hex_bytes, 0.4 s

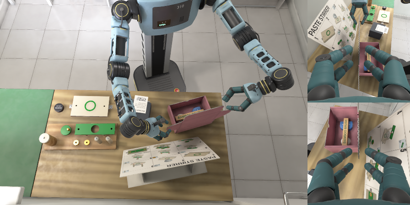R 55 945 257, 64 74 18, 27 0 -96, 24, tips 19 -20 131, 19 20 131, -19 20 131, -19 -20 131. L 327 823 335, -79 57 -23, -28 0 96, 24, tips 19 20 131, 19 -20 131, -19 -20 131, -19 20 131. Base. Camera 1136, 0 93 38, 100 0 0

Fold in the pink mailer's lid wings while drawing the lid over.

89C80092E800800800EAD8008727FE8007988038007968038008638067FC7FEA4E8007FB7F8DF38007C77FF8008447FF8008447FF8007BC7FF800800800
